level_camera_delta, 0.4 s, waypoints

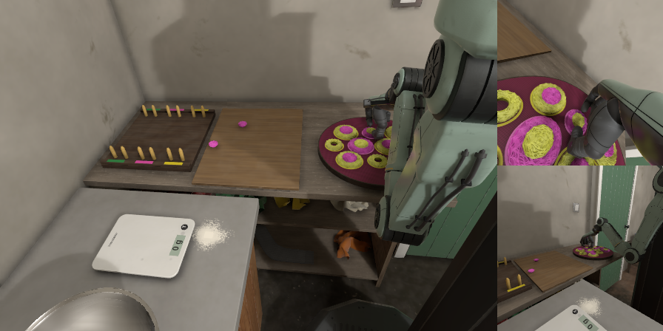R 356 610 834, 0 100 0, 1 0 100, 22, tips 22 28 129, 22 85 131, 8 53 86, -13 49 77. Base. Camera 642, -5 66 75, 100 8 0

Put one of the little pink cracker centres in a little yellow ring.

R485476503500500500499t500499500i500500499m500499503r500499503 B500500500
